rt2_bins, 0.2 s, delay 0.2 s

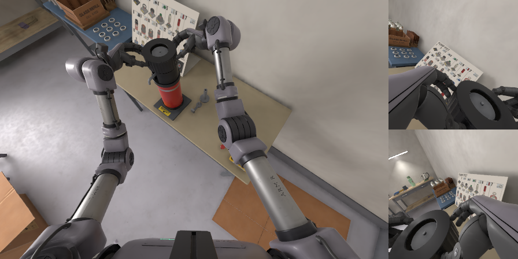R 723 88 389, -20 81 -54, 98 22 -4, 61, tips 11 9 124, 24 87 125, 5 83 125, -11 41 62, -27 38 56. L 680 222 386, 31 -80 -51, -92 -38 3, 61, tips 12 -8 124, 24 -87 125, 5 -82 125, -11 -40 64, -27 -38 57. Base. Camera 215 1 789, 35 1 -94, 2 -100 0

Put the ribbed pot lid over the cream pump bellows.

0 128 128 124 128 128 128 135 128 126 128 128 128 128 128 128 128 128 128 128 128 128 127 128 128 125 128 128 128 136 128 129 128 128 128 128 128 128 128 128 127 127 128 127 127 128 128 128
